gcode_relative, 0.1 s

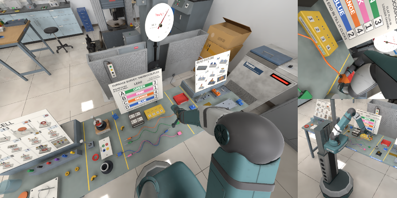R 325 478 134, 39 0 -92, 1 100 0, 10, tips 15 29 124, 15 64 125, 7 45 63. Base. Head 65 55. Camera -30 239 848, 24 52 -82, 91 -42 0

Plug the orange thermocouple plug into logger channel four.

G91 G1 X-3.0 Y0.1 Z20.0 A0.0 B-0.1 C0.5 S0.0
M100 (thumb) -0.2 2.1 -0.1
M100 (index) 0.0 -2.1 0.0
